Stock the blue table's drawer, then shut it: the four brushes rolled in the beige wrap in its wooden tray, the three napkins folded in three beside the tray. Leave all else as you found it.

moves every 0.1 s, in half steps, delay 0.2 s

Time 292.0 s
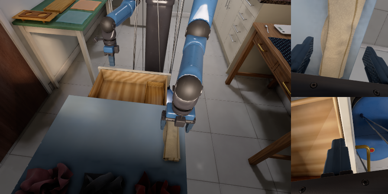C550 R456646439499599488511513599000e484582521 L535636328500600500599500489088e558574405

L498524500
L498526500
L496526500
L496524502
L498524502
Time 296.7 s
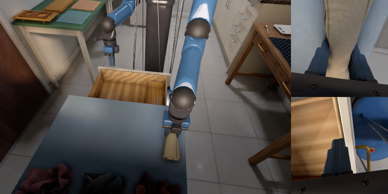C550 R456646439499599487511513599000e484582521 L534648328500600500599500489028e557572403

hold
L500504500500500500492
L500502500
hold
hold
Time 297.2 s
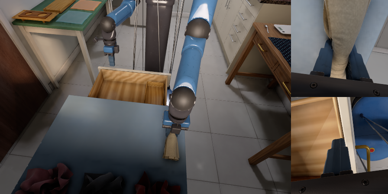C550 R456646439499599487511513599000e484582521 L534648328500600500599500489026e557572403

L500504500500500500492
hold
L500502502
hold
hold
hold
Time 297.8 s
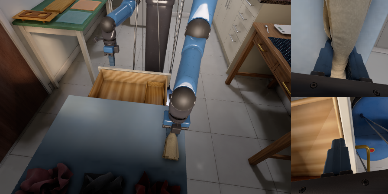C550 R456646439499599487511513599000e484582521 L534648328500600500599500489025e557572403

L498492500
L498482502
L500476502
L504476504
L503476506
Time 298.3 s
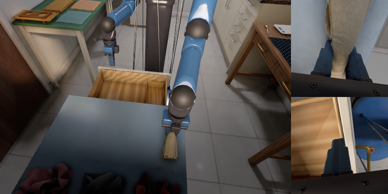C550 R456646439499599488512513599000e484582521 L533645329500600500599500488025e557573404

L497478512
L487482526
L480488540
L477490549
L474492555
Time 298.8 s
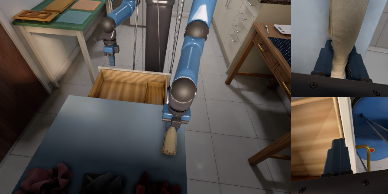C550 R457646439499599488511513599000e484582521 L532640333500600500599500489025e557578410

L474494557
L476496557500500500500
L476496557
L477496559
L483496560
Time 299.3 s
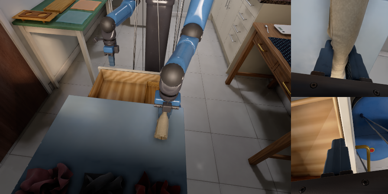C550 R456646439499599488511513599000e484582521 L525638348500600499599500489025e557586423

L487498562
L489500562
L493502563
L493502563
L495502563
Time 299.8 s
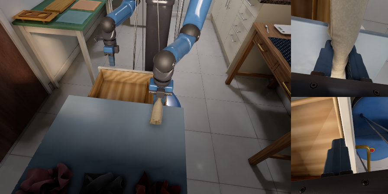C550 R456646439499599488511513599000e484582521 L521638365500600499599500489025e560591436

L497502563
L499502563
L501502562
L501504562
L501508558
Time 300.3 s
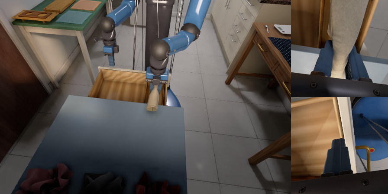C550 R456646439499599488512513599000e484582521 L518638384500600499599500488025e564595448

L500514552
L501526540
L503538528
L506548517
L505554509
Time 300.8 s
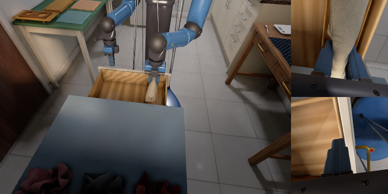C550 R456646439499599487512513599000e484582521 L517642396500600499599500488025e569596456

L505556506
L506554501
L506552497
L506548497
L504530498
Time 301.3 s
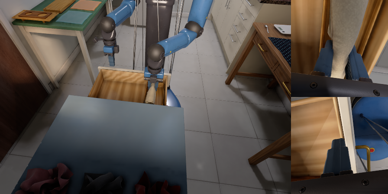C550 R456646439499599488511513599000e484582521 L517656399500600500599500488025e571596458

hold
hold
hold
hold
hold
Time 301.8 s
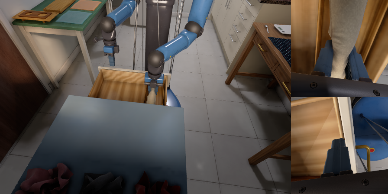C550 R457646439499599488511513599000e484582521 L517662398500600500599500489025e571596458

hold
L496500498
hold
L500498500
hold
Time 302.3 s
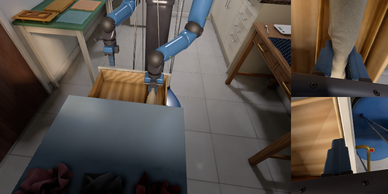C550 R456646439499599488511513599000e484582521 L517662398500600500599500489025e570596457

hold
hold
hold
hold
hold
hold
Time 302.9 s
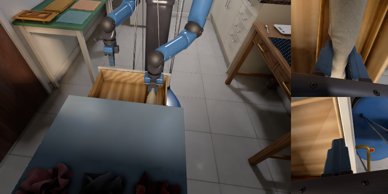C550 R456646439499599488511513599000e484582521 L517662398500600500599500489025e570596457

hold
hold
L500512500500500498500
L502524500499500494500
L502528498499500494500
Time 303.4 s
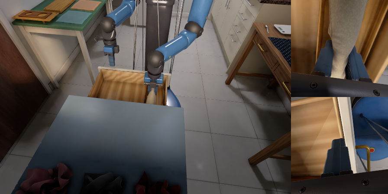C550 R456646439499599488511513599000e484582521 L517663398501600500599499489025e570596457

L501526494499500494500
L501524490499500492500
L502522486499500490500
L504520483499500488500
L502518484499500488500
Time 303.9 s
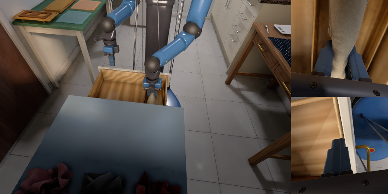C550 R456646439499599488511513599000e484582521 L517670396509600499599491489025e566596453

L501510490
hold
hold
hold
hold
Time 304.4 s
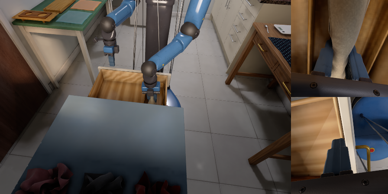C550 R456646439499599488511513599000e484582521 L518673394514599499598486489025e563595450

hold
L502500500
L502498502
L502498502
hold
hold
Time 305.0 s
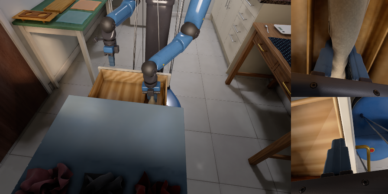C550 R456646439499599488511513599000e484582521 L518672394514599499598486489025e564595451

hold
L500500500
L502504500500500498500
L506506497500500496500
L506508497499500494500
L506508497
L506508497498500496500
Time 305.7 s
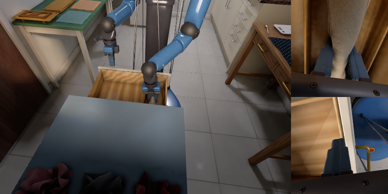C550 R456646439499599488511513599000e484582521 L519674394516599498598483489025e563595450

L506508497497500494500
L504508498499500494500
L500500500500500500500
L502500500500500500500
hold
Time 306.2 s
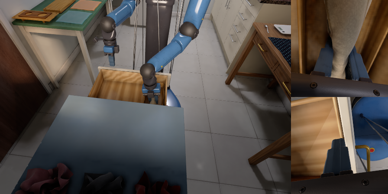C550 R456646439499599487511513599000e484582521 L520675393519598497597480489025e562595449

hold
hold
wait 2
L502498500500500500533
L502498498500500502500
L500498498501500506500
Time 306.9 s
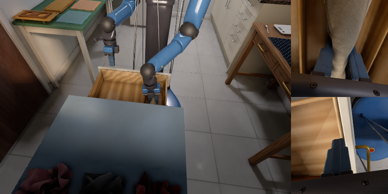C550 R456646439499599488511513599000e484582521 L520675393520598498597480489025e562595449

L500498500501500506500
L500498502501498506500
L500498500501498506500
L500498498501500506500
L500496500501500506500
